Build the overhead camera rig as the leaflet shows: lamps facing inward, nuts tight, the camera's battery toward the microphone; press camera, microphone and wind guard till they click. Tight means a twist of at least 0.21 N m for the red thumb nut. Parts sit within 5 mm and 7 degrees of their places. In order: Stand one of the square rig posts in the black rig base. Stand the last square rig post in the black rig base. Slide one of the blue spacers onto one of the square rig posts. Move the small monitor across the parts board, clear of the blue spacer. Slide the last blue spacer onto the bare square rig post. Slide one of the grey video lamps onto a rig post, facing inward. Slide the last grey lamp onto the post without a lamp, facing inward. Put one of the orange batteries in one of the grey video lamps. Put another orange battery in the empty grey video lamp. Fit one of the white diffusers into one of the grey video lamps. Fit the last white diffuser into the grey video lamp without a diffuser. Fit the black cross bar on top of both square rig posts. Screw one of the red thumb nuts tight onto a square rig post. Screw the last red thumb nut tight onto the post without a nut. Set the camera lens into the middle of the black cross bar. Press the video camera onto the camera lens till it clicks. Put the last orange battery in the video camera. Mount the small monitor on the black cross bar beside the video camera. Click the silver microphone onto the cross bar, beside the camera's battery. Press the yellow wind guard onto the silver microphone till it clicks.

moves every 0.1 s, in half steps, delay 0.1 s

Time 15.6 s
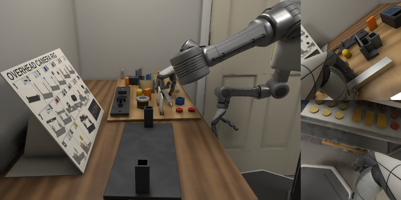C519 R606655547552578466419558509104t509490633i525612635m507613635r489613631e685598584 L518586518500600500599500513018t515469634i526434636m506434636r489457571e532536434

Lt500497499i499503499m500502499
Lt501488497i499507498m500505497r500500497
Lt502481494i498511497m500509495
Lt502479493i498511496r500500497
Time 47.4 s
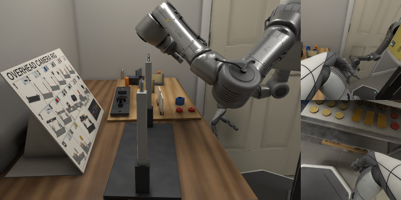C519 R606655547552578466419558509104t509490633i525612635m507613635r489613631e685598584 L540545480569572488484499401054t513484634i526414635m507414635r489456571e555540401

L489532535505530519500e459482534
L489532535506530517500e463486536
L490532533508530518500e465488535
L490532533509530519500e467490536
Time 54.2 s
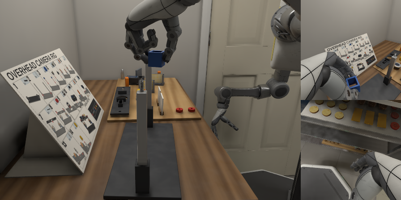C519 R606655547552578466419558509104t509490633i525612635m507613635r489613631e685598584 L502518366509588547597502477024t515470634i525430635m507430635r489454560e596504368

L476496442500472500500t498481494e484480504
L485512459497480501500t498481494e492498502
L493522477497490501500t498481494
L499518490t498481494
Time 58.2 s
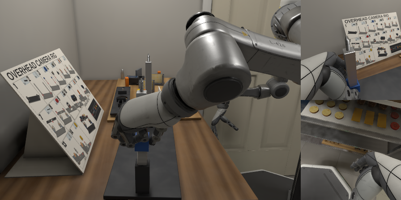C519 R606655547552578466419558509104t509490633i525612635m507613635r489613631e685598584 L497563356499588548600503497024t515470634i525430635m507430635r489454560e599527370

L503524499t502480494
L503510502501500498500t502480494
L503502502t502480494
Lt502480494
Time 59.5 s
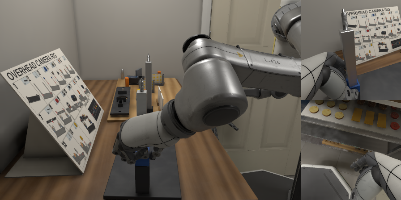C519 R606655547552578466419558509104t509490633i525612635m507613635r489613631e685598584 L497569356500588548600502497024t515470634i525430635m507430635r489454560e598529371

Lt502480494
Lt502480494
Lt502480494
Lt501484495i499508498m500507497
L504498500t500494498i500503499m500503499
L504496500t500501500i500499500m500499500
hold
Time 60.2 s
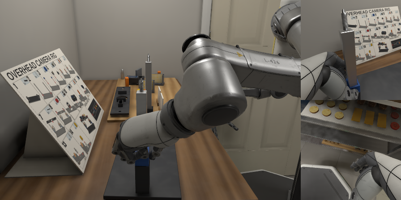C519 R606655547552578466419558509104t509490633i525612635m507613635r489613631e685598584 L497569356500588548600502497025t515471633i526429635m507429635r489454560e599529371

L503496499i500499500m500499500
L502490497t500501500i500499500m500499500
L501482494t500502500i500497500m500497500
L502472489t499506500i500494500m500493500r500501503
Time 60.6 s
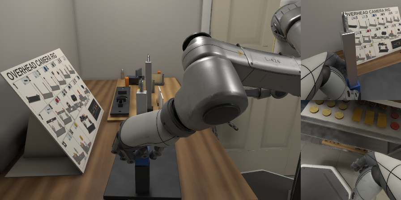C519 R606655547552578466419558509104t509490633i525612635m507613635r489613631e685598584 L497567355500588548600502497029t515472634i526427635m507427635r489454560e598528371

L504464486t499509500i500491500m500490500r500501506
L504464489t498511500i500489500m500489500r500501506
L504470493t498509500i500490500m500491500r500501506
L501482498r500501505
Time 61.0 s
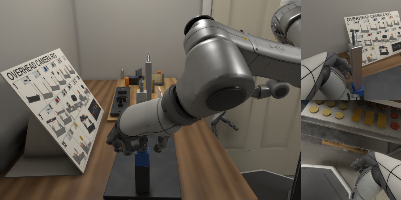C519 R606655547552578466419558509104t509490633i525612635m507613635r489613631e685598584 L497560353500588548600502497053t513484634i526415635m507414635r489455567e597524370

L502492501r500501504
hold
hold
hold
Le492522509
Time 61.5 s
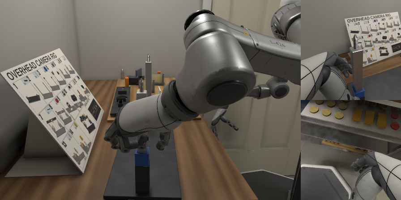C519 R606655547552578466419558509104t509490633i525612635m507613635r489613631e685598584 L497560353500588548600502497058t513486634i526412635m507412635r489456571e597524370

Le480546518
Le470556527
L502498501e467550529
Le460546532
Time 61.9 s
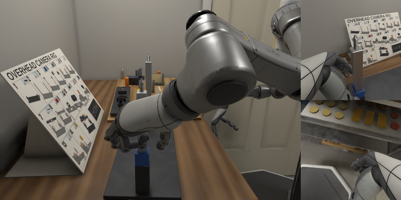C519 R606655547552578466419558509104t509490633i525612635m507613635r489613631e685598584 L497559353499588548600502498058t513486634i526412635m507412635r489456571e592535375

Le454542535
Le450536538
L502500501498500499500e463522527
Le482506510
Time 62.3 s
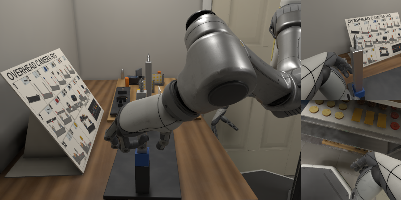C519 R606655547552578466419558509104t509490633i525612635m507613635r489613631e685598584 L497560353499588548600502498058t513486634i526412635m507412635r489456571e583543382

hold
L503496502
L503496502
L503494502t500498500i500501500m500501500
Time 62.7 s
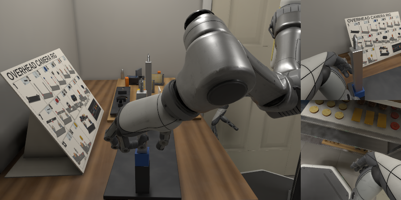C519 R606655547552578466419558509104t509490633i525612635m507613635r489613631e685598584 L497560353500588548600502498058t513486634i526412635m507412635r489456571e583543382

L502476501t501494500i500505500m500505500
L502454501i500508500m500508500
L504430500i500505500m500505500
L504412500t501496500i500505500m500505500
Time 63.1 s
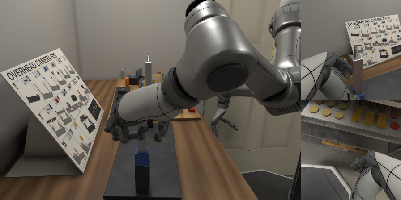C519 R606655547552578466419558509104t509490633i525612635m507613635r489613631e685598584 L497551353500588548600502498046t513481634i526419635m507419635r489456571e582539381

L503400502i500504500
L501394505t501497500m500503500
L499396522500502500500t500498500i500501500e497440485
L494406543497502501500t500492499i499504500m500504499r500500498e505452484
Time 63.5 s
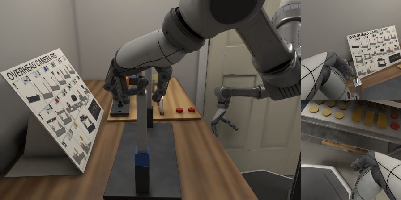C519 R606655547552578466419558509104t509490633i525612635m507613635r489613631e685598584 L496526356500588547600502497038t514477634i526422635m507422635r489456571e580527378

L488432567496502500500t500499500i500500501m500500501r500501500e513476489
L483462592496504500500i500499500m500499500r500500501e512500495
L481490603497504501500e505522503
L480506604496504502500
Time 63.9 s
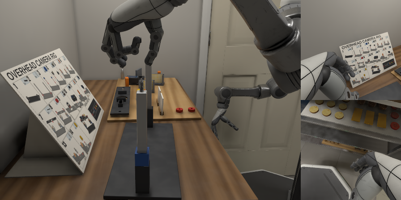C519 R606655548552578466419558509104t509490633i525612635m507613635r489613631e685598584 L492520373501590544600501495037t514476634i526422635m507422635r489456571e582526376

L479512606495504501500
L479512606496504500500
L479512606497504501500
L479512606496504502500
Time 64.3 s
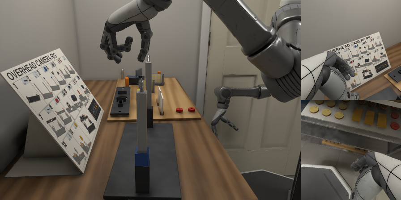C519 R606655547552578466419558509104t509490633i525612635m507613635r489613631e685598584 L487523396502592539600501492038t514476634i526422635m507422635r489456572e580531379

L479512606496504502500
L479512606496504502500
L480512604495504501500e467506520
L479512606495504501500e463506524
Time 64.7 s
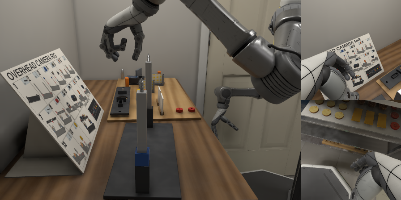C519 R606655547552578466419558509104t509490633i525612635m507613635r489613631e685598584 L482526418503594535599501489038t514476634i526422635m507422635r489456572e575532382

L478512608496504502500
L479512606496504502500
L480512604496504502500
L479510606496504502500
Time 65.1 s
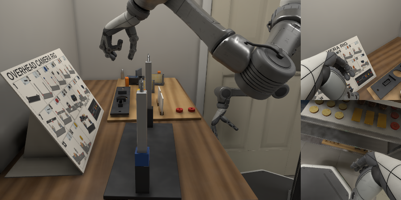C519 R606655547552578466419558509104t509490633i525612635m507613635r489613631e685598584 L477529441504595530599501486038t514476634i526422635m507422635r489456572e566530387

L481510607496502502500
L481510607495502501500
L483512608495504501500
L487514606496504502500
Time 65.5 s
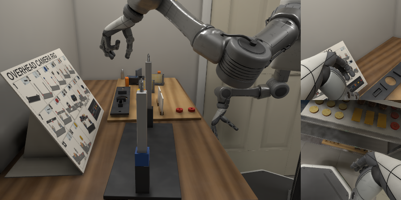C519 R606655548552578466419558509104t509490633i525612635m507613635r489613631e685598584 L472533467505597525599500483038t514476634i526422635m507422635r489456572e554525395

L494516605496504502500
L499518608495504504500
L503520609495504504500
L508520609496504502500
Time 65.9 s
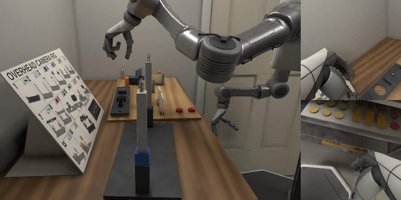C519 R606655547552578466419558509104t509490633i525612635m507613635r489613631e685598584 L471537487504598521598500481038t514476634i526422635m507422635r489456572e543527408

L512522607496504502500
L514522606496504502500
L514524606495504501500
L513524605495504501500
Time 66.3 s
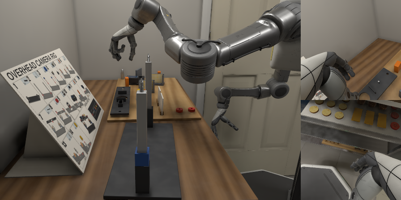C519 R606655547552578466419558509104t509490633i525612635m507613635r489613631e685598584 L473543510504599517598500478038t514476634i526422635m507422635r489456572e534531425

L514522606496504502500
L514522603495504504500
L514524603494504503500
L515524604495504501500
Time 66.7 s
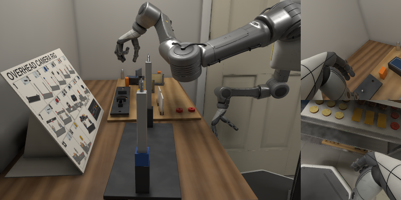C519 R606655547552578466419558509104t509490633i525612635m507613635r489613631e685598584 L475548533503599512597500476038t514476634i526422635m507422635r489456572e529535445

L515522604496504502500
L514522606496504502500
L514524603496504502500
L515524604495504504500
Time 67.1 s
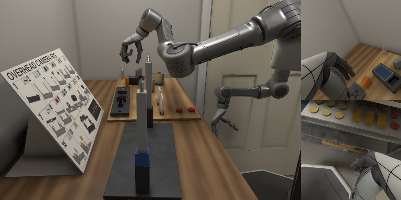C519 R606655548552578466419558509104t509490633i525612635m507613635r489613631e685598584 L478555559503600507596499472038t514476634i526422635m507422635r489456572e527537466

L514524603495504504500
L513522605496504502500
L513524605496502502500e514486599
L515524601495502504500
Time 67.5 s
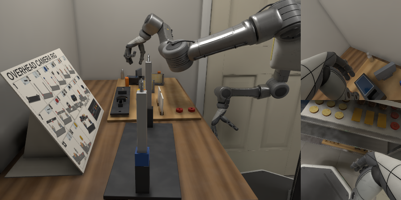C519 R606655548552578466419558509104t509490633i525612635m507613635r489613631e685598584 L480560579502600503595499470038t514476634i526422635m507422635r489456572e529535488

L513520589496504502500
L511516576498504503500
L507512560498502503500
L504510544
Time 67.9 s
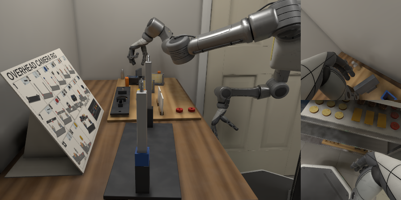C519 R606655548552578466419558509104t509490633i525612635m507613635r489613631e685598584 L482564598500600499595499468038t514476634i526422635m507422635r489456572e534531505

L503506523
hold
hold
hold
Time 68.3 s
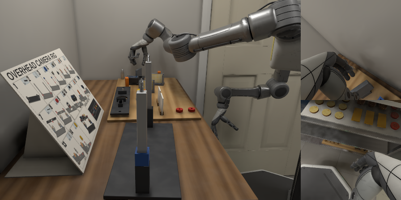C519 R606655548552578466419558509104t509490633i525612635m507613635r489613631e685598584 L482565600500600499595500468038t514476634i526422635m507422635r489456572e535531508

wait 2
L501500498
hold
L502498497
hold
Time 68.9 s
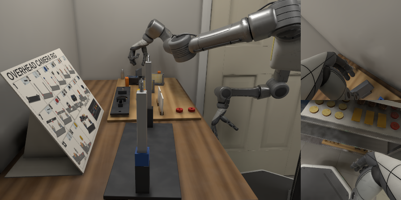C519 R606655548552578466419558509104t509490633i525612635m507613635r489613631e685598584 L482565600500600500595500468038t514476634i526422635m507422635r489456572e535531508

hold
L499524497t500498500i500502500m500502500
L499550497t501496500i500504500m500504500
L500550496i500504500m500504500
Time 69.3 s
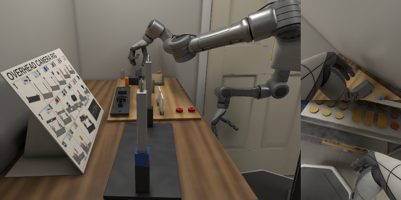C519 R606655548552578466419558509104t509490633i525612635m507613635r489613631e685598584 L482569599500600500595500468036t514475634i526423635m507423635r489456572e536534508

L500534496t501497500i500504500m500504500
L500516496t500497500i500504500m500504500
Li500504500m500504500
Lt500497500i500504500m500504500
